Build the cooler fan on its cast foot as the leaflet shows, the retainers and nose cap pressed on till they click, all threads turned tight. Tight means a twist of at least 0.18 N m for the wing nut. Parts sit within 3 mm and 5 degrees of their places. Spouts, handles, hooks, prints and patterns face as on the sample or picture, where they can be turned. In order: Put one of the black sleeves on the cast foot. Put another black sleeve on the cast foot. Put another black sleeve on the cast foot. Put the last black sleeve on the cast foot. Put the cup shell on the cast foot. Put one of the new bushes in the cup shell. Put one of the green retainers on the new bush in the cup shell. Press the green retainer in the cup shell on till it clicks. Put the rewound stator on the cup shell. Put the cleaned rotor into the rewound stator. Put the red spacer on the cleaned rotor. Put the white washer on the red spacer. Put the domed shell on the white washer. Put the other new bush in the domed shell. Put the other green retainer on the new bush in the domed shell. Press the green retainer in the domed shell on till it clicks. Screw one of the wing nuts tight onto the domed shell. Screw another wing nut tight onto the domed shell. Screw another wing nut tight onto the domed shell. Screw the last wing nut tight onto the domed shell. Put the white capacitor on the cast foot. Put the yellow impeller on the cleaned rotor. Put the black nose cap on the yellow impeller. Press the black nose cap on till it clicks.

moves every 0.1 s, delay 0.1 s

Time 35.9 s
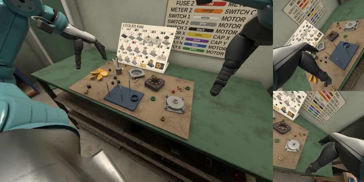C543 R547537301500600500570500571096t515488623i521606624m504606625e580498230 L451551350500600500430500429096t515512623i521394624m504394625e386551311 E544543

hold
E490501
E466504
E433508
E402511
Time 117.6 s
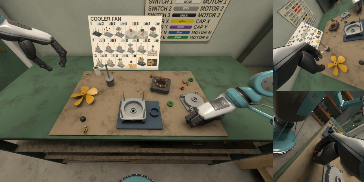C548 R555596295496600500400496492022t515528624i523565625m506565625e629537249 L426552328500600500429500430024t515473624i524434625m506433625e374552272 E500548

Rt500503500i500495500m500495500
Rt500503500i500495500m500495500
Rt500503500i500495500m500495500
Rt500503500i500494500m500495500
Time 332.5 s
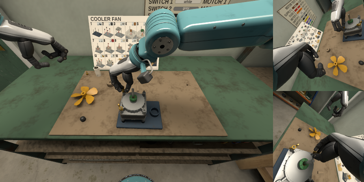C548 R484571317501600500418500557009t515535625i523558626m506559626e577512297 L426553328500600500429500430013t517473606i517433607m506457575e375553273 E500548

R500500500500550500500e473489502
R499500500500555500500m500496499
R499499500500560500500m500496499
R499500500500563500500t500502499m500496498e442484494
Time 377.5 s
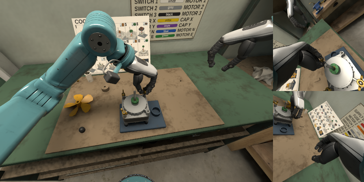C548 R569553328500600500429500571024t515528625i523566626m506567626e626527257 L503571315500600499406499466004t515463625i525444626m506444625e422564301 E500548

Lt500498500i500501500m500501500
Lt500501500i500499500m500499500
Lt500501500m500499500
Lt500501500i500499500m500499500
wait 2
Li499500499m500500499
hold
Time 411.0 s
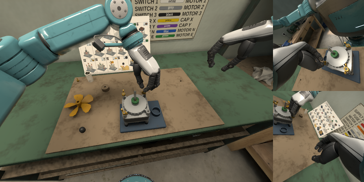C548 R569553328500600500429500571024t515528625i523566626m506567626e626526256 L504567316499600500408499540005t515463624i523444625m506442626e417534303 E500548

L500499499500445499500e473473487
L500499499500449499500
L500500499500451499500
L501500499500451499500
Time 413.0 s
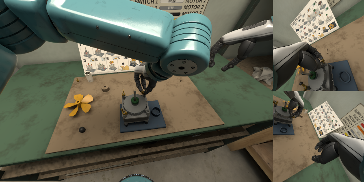C548 R569553328500600500429500571024t515528625i523566626m506567626e625526256 L504571315500600500547500412007t515464624i524442626m506442626e444510298 E500548

L499500499500559500500e446501502
L499501499500562500500
L499500500500562500500i499502499
L499500500499561499500t499499500i499503499e447524498
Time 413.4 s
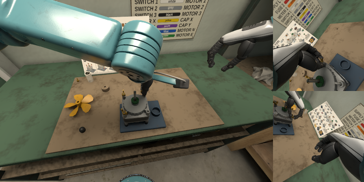C548 R569553328500600500429500571024t515528625i523566626m506567626e626526256 L504571315499600500464500407009t516465624i524440626m506442626e422514299 E500548

L499500500499557499500
L500500501500552499500
L500500501500549499500t499499500i499504499
L500500501500548499500
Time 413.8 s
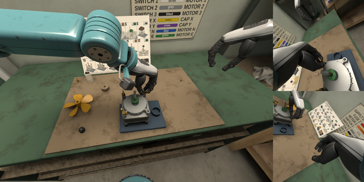C548 R569552328500600500429500571024t515528625i523566626m506567626e626526256 L504571315499600500410499457009t515465625i524441626m506442626e409523298 E500548

L500500501500548500500e507542510
L499500501500551500500t499498500i500504499e520549513
L499501501500556500500i500504499
L500501501500560500500
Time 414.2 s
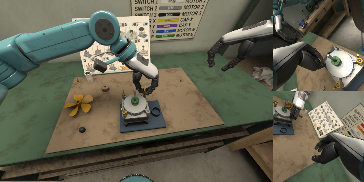C548 R569553328500600500429500571024t515528625i523566626m506567626e626526256 L504571315500600500404500528008t515465625i524441626m506442626e416540303 E500548

L500500501501562500500t499498499i499505498e553501510
L500501501501563500500
L500500501501563500500e561486501
L500495500500537500500
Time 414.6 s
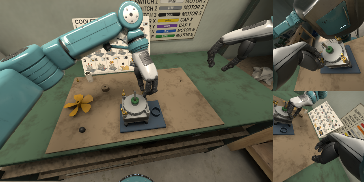C548 R569553328500600500429500571024t515528625i523566626m506567626e626526256 L504571316501600500462500592009t515465625i524441625m506442626e439539306 E500548

L500487501501490501500t500497499i499505498
L498486501501453501500e454494500
L498491501500439500500e441494497
L499497500500438500500t500501500i501498501e442492492
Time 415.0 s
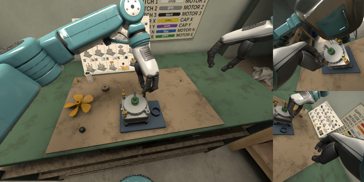C548 R569553328500600500429500571024t515528625i523566626m506567626e626526256 L504567316499600500427499569004t515463624i523446624m506442626e428536305 E500548

L500500500500439500500i501497502
L500499499500441499500
L500499499500445498500i500498501e470473486
L500499499501449499500
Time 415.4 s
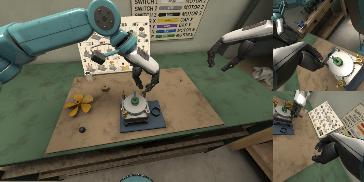C548 R569553328500600500429500571024t515528625i523566626m506567626e626526256 L504567316499600500400499492006t515464624i524443626m506442626e411529300 E500548

L500500499500450499500
L501500499500450499500
L501500500500448499500e519482501
L501500500500445499500
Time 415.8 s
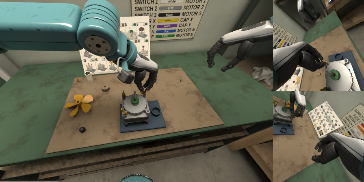C548 R569553328500600500429500571024t515528625i523566626m506567626e626526257 L504567315499600500430499429007t515464624i524442626m506442626e413518298 E500548

L501500500500441499500
L501499500500439500500e555476500
L501499500500438500500e560477496
L501500500500438500500
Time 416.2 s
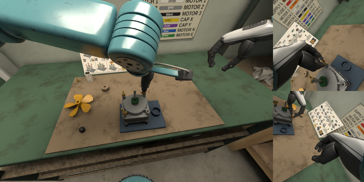C548 R569552328500600500429500571024t515528625i523566626m506567626e625526256 L504567315500600499507499400007t515464624i524442626m506442626e433509298 E500548

L500500500500447500500
L500500499500469501500
hold
hold
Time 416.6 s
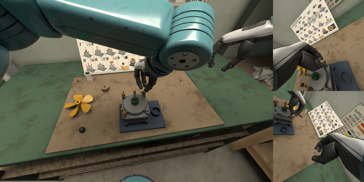C548 R569553328500600500429500571024t515528625i523566626m506567626e625526256 L504567315500600500554500416007t515464624i524442626m506442626e446508297 E500548

hold
L507501507500495500500
L513503512500490500500
L511507510500491500500
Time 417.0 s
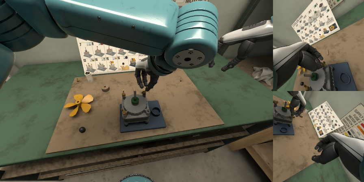C548 R569553328500600500429500571024t515528625i523566626m506567626e626526256 L506567318500600500560500420007t515464624i524442626m506442626e450509297 E500548

L504510504
L500509500
L500507499500503499500
L503504495500514500500
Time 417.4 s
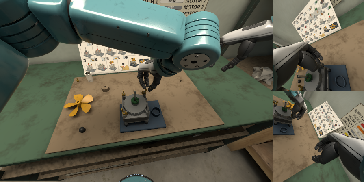C548 R569553328500600500429500571024t515528625i523566626m506567626e626526256 L508571319500600500561500421007t515464624i524442626m506442626e451511298 E500548

L504501492500527500500
L503499490500539500500
L502500489500544500500
L501500490500541500500m500504498
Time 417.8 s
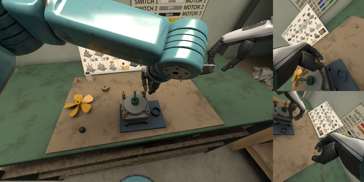C548 R569553328500600500429500571024t515528625i523566626m506567626e626526256 L509571315500600500517500401009t515464624i524442626m506438627e441511299 E500548

L500500491499534500500m500506498e467503502
L498500492499530500500m500507497e469504501
L497500493499529500500m500508497e471506500
L497501493499529499500m500509496e470509500
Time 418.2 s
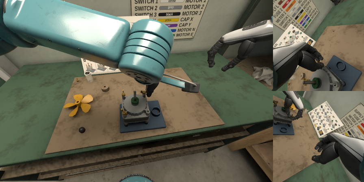C548 R569553328500600500429500571024t515528625i523566626m506567626e626526256 L508571313499600500471500404009t515464624i524442626m507437627e428513299 E500548

L496501494499529499500m500510496
L495500494499529500500m499511496
L494500494500527500500m499511496
L496501495500518500500m499513495
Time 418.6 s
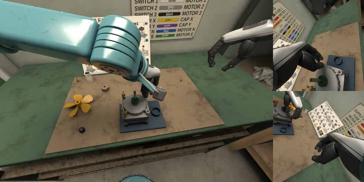C548 R569553328500600500429500571024t515528625i523566626m506567626e625526256 L506570311500600501435501424010t515464624i524442626m507437627e417518299 E500548

L498501496499507500500m499514494
Lm499515493
Lm499516493
Lm499516492
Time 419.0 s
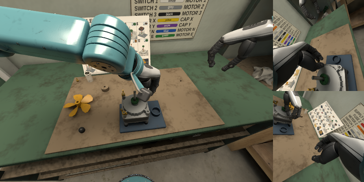C548 R569553328500600500429500571024t515528625i523566626m506567626e625526256 L506570311500600501430501428009t515464624i524442626m507438627e415519299 E500548

Lm499517492
Lm498517492
Lm498517492
L498500497m498517491
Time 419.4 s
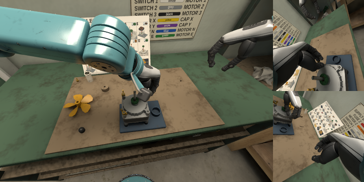C548 R569553328500600500429500571024t515528625i523566626m506567626e625526256 L506571311501600501430501428008t515464624i524442626m506439626e415519299 E500548

Lm499518491
hold
Lm498518491
hold
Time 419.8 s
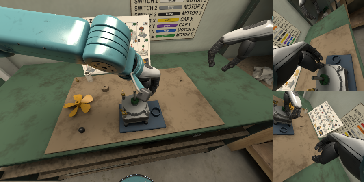C548 R569553328500600500429500571024t515528625i523566626m506567626e625526256 L506571311501600501430501428008t515464624i524442626m506440626e415519299 E500548

hold
Lm501518491
Lm502518490
hold
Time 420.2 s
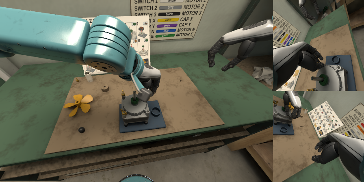C548 R568553328500600500429500571024t515528625i523566626m506567626e625526256 L506571311501600501430501429007t515464624i524442626m507441626e415519299 E500548

hold
hold
hold
hold
